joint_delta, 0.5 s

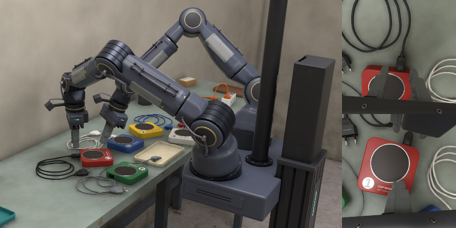R joints -23 56 5 90 -37 29 -8, 527 65 70, 25 22 -94, 87 -48 12, 0. L joints 3 60 18 68 -39 63 -108, 599 138 68, -1 -3 -100, 70 -71 1, 34. Torso joints 526. Camera -495 1577 813, 43 -84 -33, -88 -47 6

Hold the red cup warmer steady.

R500504496502497491503500 L487513493491486500497500
